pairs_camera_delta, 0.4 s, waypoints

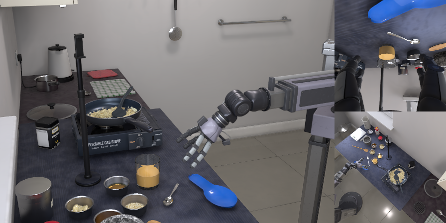R 66 141 1397, -70 69 18, 11 36 -93, 126, tips 18 -74 147, 18 74 147, -18 74 147, -18 -74 147. Camera 1532, 0 -93 -36

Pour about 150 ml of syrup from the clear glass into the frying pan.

position x=+0 y=+42 z=+16 rotation rx=-0.1 ry=-0.4 rz=+0.9 ring ring_x=+0 ring_y=+0 ring_z=+0
